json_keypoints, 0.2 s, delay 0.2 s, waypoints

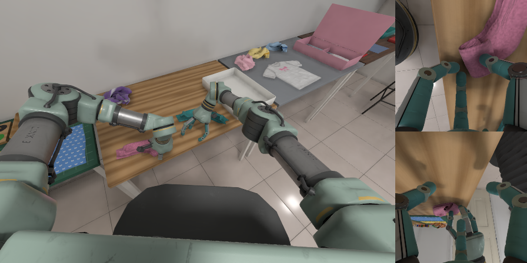R 554 57 837, -34 46 -82, -94 -18 29, 89, tips 0 -53 147, 46 26 146, -46 26 147. L 454 195 805, 13 24 -96, 46 85 27, 27, tips 0 41 147, 10 -6 146, -10 -6 146. Base. Head 3 52. Camera 103 5 1424, 62 3 -79, 5 -100 0
{"right": {"points": [594.9, 2.3, 934.8, 605.1, 67.3, 820.5, 502.3, 47.6, 852.6], "thumb": [0.0, -52.8, 146.8], "index": [45.6, 26.4, 146.4], "middle": [-45.7, 26.3, 146.8]}, "left": {"points": [439.1, 166.1, 920.8, 465.1, 214.6, 811.6, 443.7, 174.8, 799.0], "thumb": [0.0, 41.4, 146.5], "index": [10.0, -5.8, 146.2], "middle": [-9.9, -5.6, 146.3]}, "base": [0.0, 0.0, 0.000], "head": [0.049, 0.900]}

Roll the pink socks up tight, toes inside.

{"right": {"points": [593.8, 2.0, 935.6, 605.9, 66.9, 821.4, 502.1, 47.6, 852.3], "thumb": [0.0, -53.1, 146.8], "index": [45.6, 26.9, 146.2], "middle": [-45.8, 26.9, 146.7]}, "left": {"points": [440.5, 168.6, 913.4, 466.0, 216.4, 803.6, 443.8, 175.2, 791.2], "thumb": [0.0, 41.7, 146.5], "index": [10.2, -5.9, 146.3], "middle": [-10.1, -5.8, 146.4]}, "base": [-0.1, 0.2, 0.000]}
